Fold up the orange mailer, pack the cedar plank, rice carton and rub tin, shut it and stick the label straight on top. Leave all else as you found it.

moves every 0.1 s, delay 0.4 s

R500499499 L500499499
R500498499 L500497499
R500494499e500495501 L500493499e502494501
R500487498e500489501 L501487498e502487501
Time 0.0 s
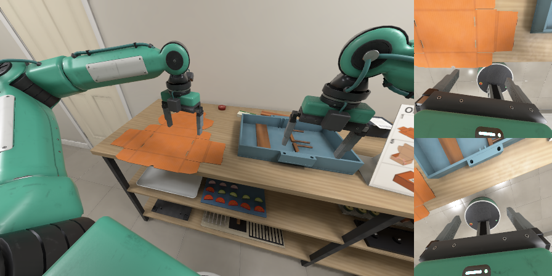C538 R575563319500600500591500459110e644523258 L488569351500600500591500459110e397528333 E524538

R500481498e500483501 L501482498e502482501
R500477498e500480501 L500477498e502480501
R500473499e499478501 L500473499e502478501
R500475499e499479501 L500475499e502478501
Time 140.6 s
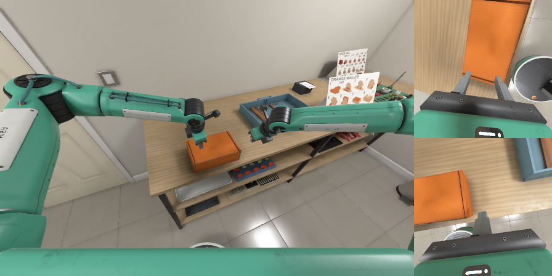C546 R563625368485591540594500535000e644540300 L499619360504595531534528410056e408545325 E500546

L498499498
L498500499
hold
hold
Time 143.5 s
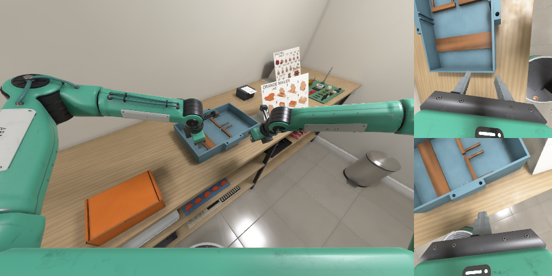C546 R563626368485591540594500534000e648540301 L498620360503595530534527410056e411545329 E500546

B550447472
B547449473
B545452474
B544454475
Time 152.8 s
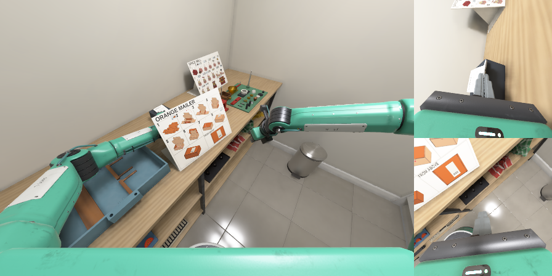C546 R563626368485591540594500534000e644540300 L441639442489521597524595482000e398600312 E500546

L484465480501508497500e464479484
L473460473502511495500e453476473
L474469475501510496500
L485482486
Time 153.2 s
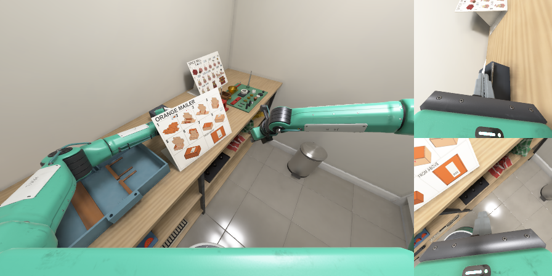C546 R563626367485591540594500534000e644540299 L440629439492522597525595480000e391595310 E500546

hold
L502500500
hold
L499491485
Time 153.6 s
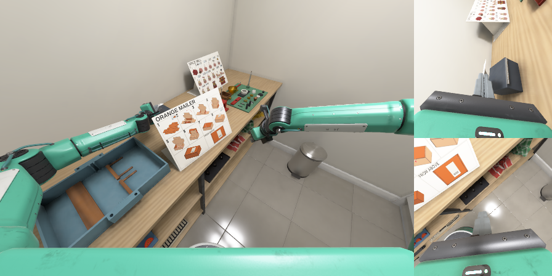C546 R563626368485591540594500535000e644540300 L432617431505520598527594479000e377587301 E500546

L499477462
L499474457
L500484475
hold
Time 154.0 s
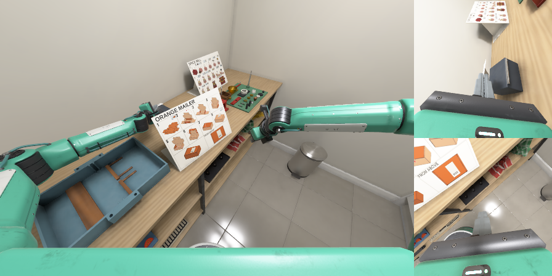C546 R563626367485591539594500534000e644540299 L432616428505521598527594479000e375586299 E500546

hold
hold
hold
hold
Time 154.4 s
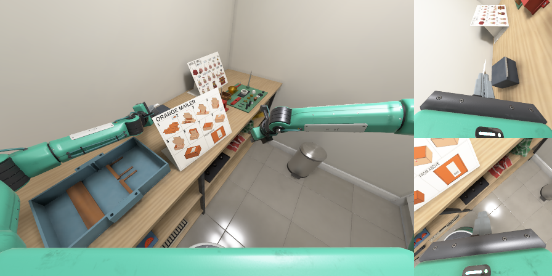C546 R563626368485591540594500534000e644540300 L432609418505520598527594479000e369583294 E500546

L500497497
L500498497
hold
hold
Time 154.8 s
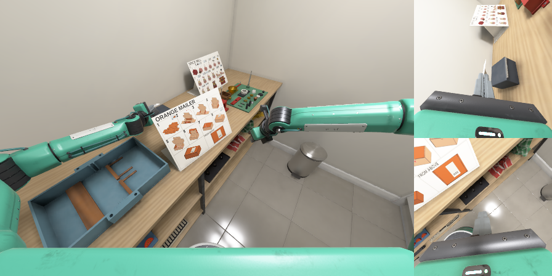C546 R563626368485591540594500534000e644540300 L432609418505520598527594479000e369583293 E500546

hold
B499501501
B496504505
B490510511
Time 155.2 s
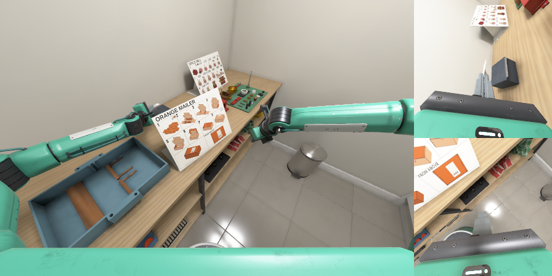C546 R563626368485591540594500534000e644540300 L432609418505520598527594479000e368583293 E500546

B484516517
B479522523
B474526529
B468531534
B463535539
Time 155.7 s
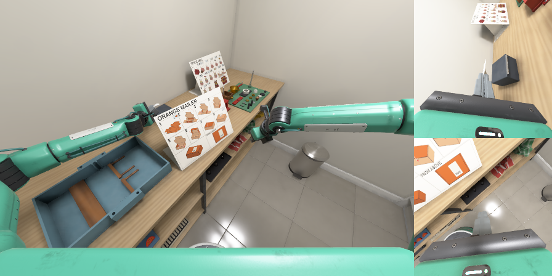C546 R563626367485591539594501535000e641540298 L431609417505521598527594479000e365582289 E500546

B460539543
B456542548
B453545550
B450547553
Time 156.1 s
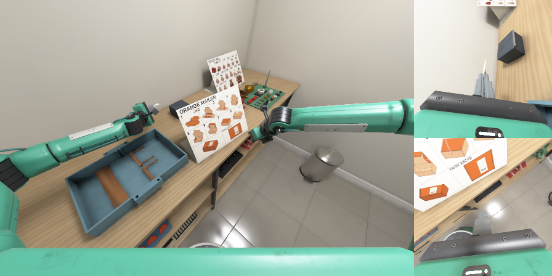C546 R563626367485591539594500535000e640540299 L431609417505521598527594479000e365583288 E500546

B449549555
B447550557
B446551557
B447549556
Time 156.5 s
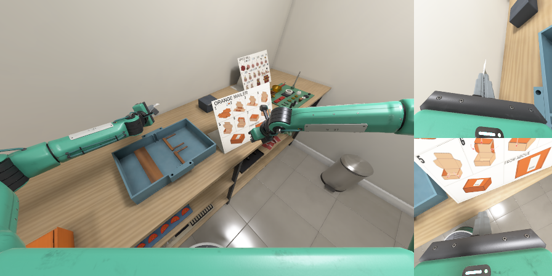C546 R563626367485591539594500535000e644540299 L431609417505520598527594479000e368582292 E500546

B447550557
B449548555
B452546551
B454544549
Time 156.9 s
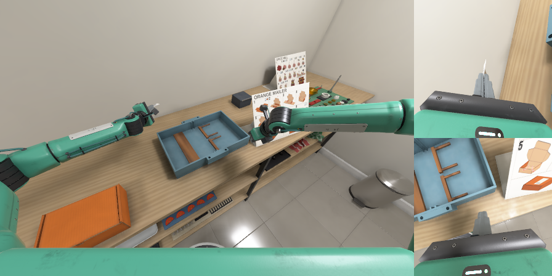C546 R563626367486591540594500534000e640540299 L432609417505520598527594479000e364583287 E500546

B457541546
B463536541
B466532537
B472528531
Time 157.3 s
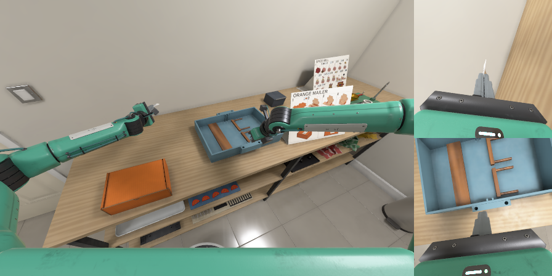C546 R563626368485591539594500534000e640540299 L432609418505520598527594479000e365583288 E500546

B477523525
B482518519
B487512514
B494507507
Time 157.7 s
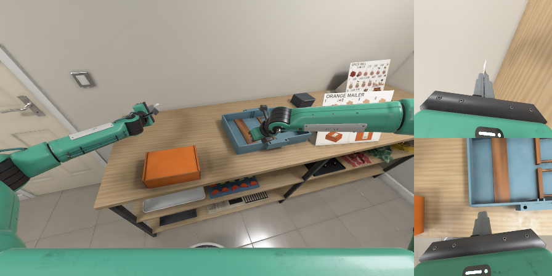C546 R564626368486591540594500534000e642540300 L432609418505520598527594479000e367583290 E500546

hold
hold
hold
hold
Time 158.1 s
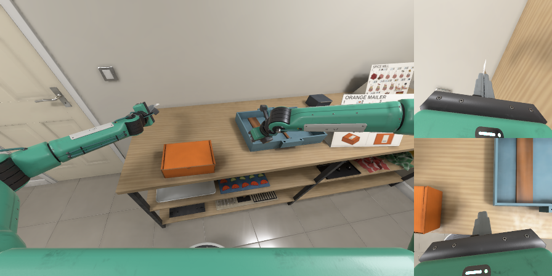C546 R564626368486591540594500534000e645540300 L432609418505520598527594479000e369583293 E500546

hold
hold
hold
hold
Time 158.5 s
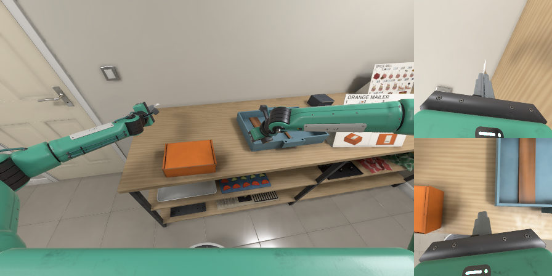C546 R563626368485591539594500534000e644540299 L432609418505520598527594479000e368583292 E500546

hold
hold
R494499497500516500500 L521501479500506500500
R487498497500532500500 L542503460499512500500
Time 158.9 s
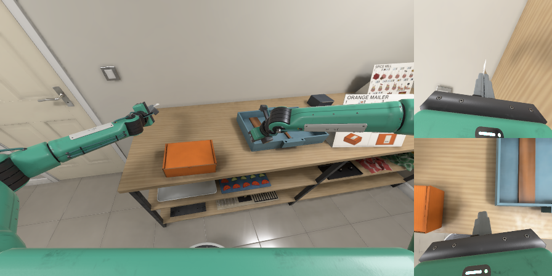C546 R563626368485591540594500534000e644540300 L432609418505520598527594479000e368583293 E500546

R483498496501539500500 L548504451498514500500
R484498496501540500500e464498531 L548503449498515500500e494499492
R484499496500540500500e461497531 L547504447499515501500e494499492
R485498496500540500500 L546504445499515501500
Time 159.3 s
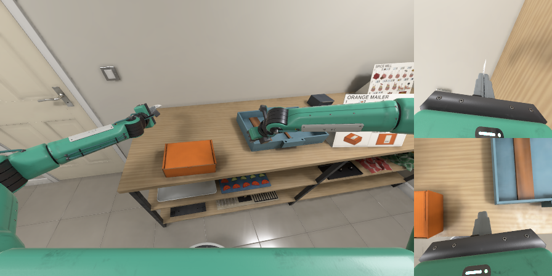C546 R561626367494591541599500513000e640540304 L440610410513521597525594476000e367583290 E500546

R485498496501540500500 L544504444498515500500
R485498496501540500500 L543505443498515500500
R485499496500539500500 L541506443499515501500e499504496
R485499496500539500500 L542508442499516501500e500505498
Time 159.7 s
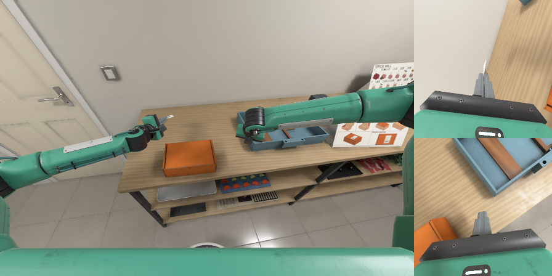C546 R555626366515591539593500463000e629539313 L457611391530523593519594471000e365583287 E500546

R485499496500539500500e467506515 L540510443499516501500e502507499
R486499496501540500500 L538512445499515501500e503510500
R486498496501539500500 L524507465499509500500
R486499495500539500500
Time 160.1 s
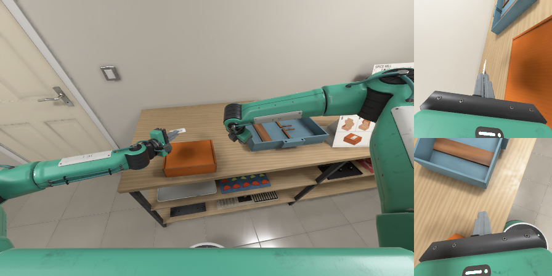C546 R548625365536591521551500414000e610542325 L477614365551525582510593465000e363585284 E500546

R485499496500539500500 L502500498500501500500
R485499496501539500500
R486499496501539500500 L500499499
R486498495501539501500
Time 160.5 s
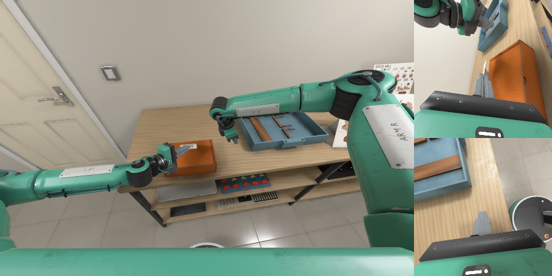C546 R542625363542591501502500400000e601544329 L487617350562526574505593463000e364588284 E500546

R486499495500539501500e494506502
R486499496500540500500e497506501
R486499496501539500500
R486499495501539500500
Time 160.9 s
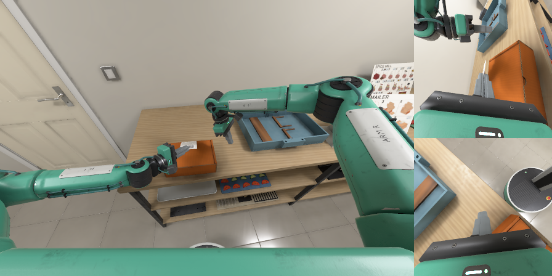C546 R535625362534591475441500419000e594550331 L487618350562526574505593463000e364588283 E500546

R486499496500539500500
R486499496500539501500
R486499496501539501500
R486499495501539500500
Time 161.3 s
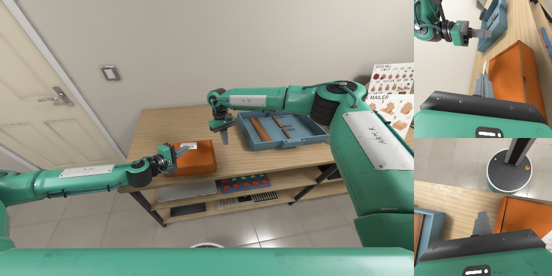C546 R528625360515591461406501465000e595552331 L487618350562526574505593463000e364588283 E500546

R486498496500539500500e515498495
R485498496500540501500e517497494
R485498496500540501500e517494493
R486499495500539500500e516494493
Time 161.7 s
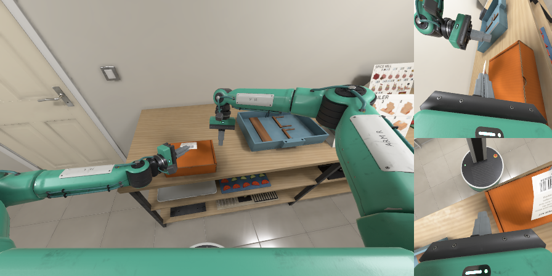C546 R523624359494591459401500515000e600553330 L487618350562526574505593463000e364588283 E500546

R486499496500539500500e512490494
R485498496500540500500e511488494
R486498496501540500500e506483495
R487498496501536501500e499478497
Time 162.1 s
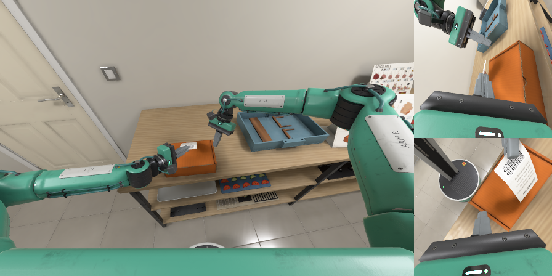C546 R515624358470591471430500572000e609550326 L487618350562526574505593463000e364588284 E500546

R491498497500523501500e497486499
hold
hold
hold
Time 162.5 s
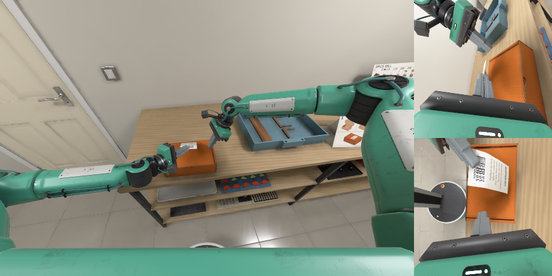C546 R509624356459591492480499598000e611542324 L487618350562526574505593463000e364588284 E500546

hold
hold
R502499498 L501500499
hold
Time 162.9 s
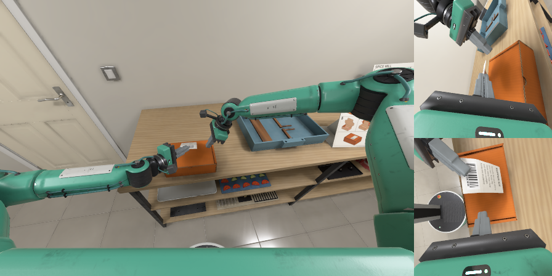C546 R508624356458591495488500599000e611541324 L487618350562526574505593463000e364588283 E500546

L501500500
hold
hold
hold
R500516499 L500509501
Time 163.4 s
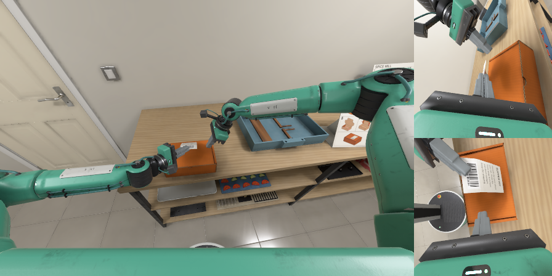C546 R508624356458591495487500599000e611541324 L487618350562526574505593463000e364588284 E500546

R500532499 L500519504
R501534499 L501521503
R501524500 L501518499
R500518498 L501515494
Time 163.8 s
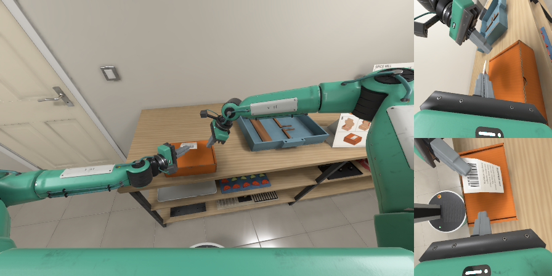C546 R508624356458591495487500599000e611541324 L487618350562526574505593463000e364588284 E500546

R499515498 L501513492
R499509498 L502513493
L501514494
L500512496
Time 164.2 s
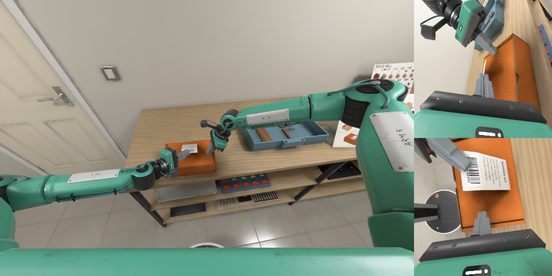C546 R508638356458591495487500599000e609549326 L487628351562526574505593463000e365595282 E500546

L500510497
L501507498
L501504498
hold
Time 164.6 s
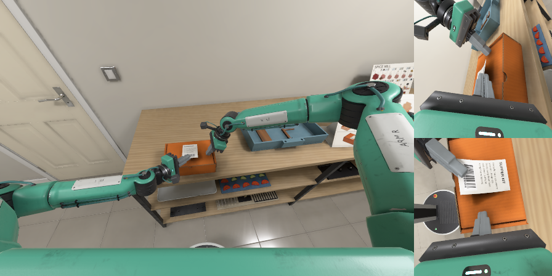C546 R508638357458590495488499599000e609550327 L487634349562526574505593463000e366599280 E500546

hold
hold
R500509498 L500497498500501500514
R500510498 L500495498e499493504
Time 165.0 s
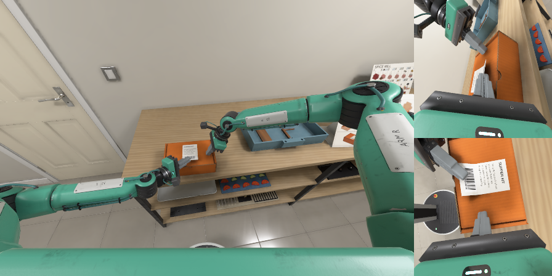C546 R508638357458591495488499599000e609550327 L487636348562526574505593463000e366600280 E500546

L500497498499500500500e500494504
L500498497
L498497487500498501500
L496493478499496502500
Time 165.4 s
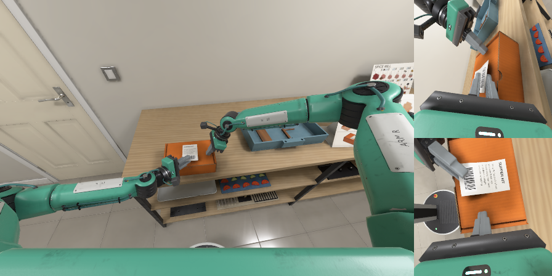C546 R508638357458590495488499599000e609550327 L487635348562526574505593464014e366599280 E500546

L497488482493489504500
L500485495486482508500
L502489509479479512500
L502495520475479514500
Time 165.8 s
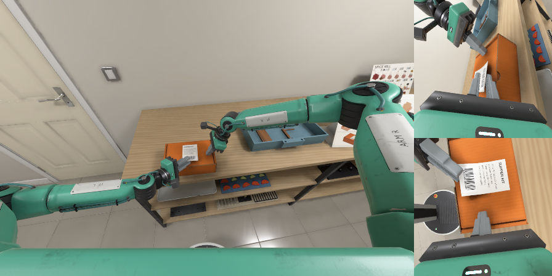C546 R508639357458590495488499599000e609550327 L486633343560527575505593463014e365599279 E500546

L501499528471480516500
L501500532469481517500e549476558
L501500532469482516500
L500499533470483515500
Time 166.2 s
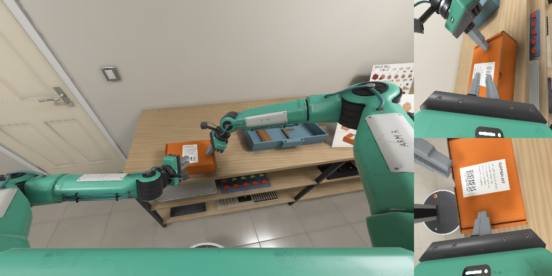C546 R508639357457590495488499599000e609550327 L486629345532555577505580440014e375596296 E500546

L498504539481490509500
L496511544493496503500
L494517532
L497517516
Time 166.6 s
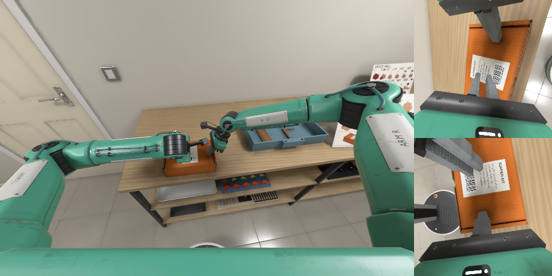C546 R508638357457590495488499599000e609550327 L486630359499588548510548413014e395587316 E500546

L499513504
L500508498
L501505490
L502504480
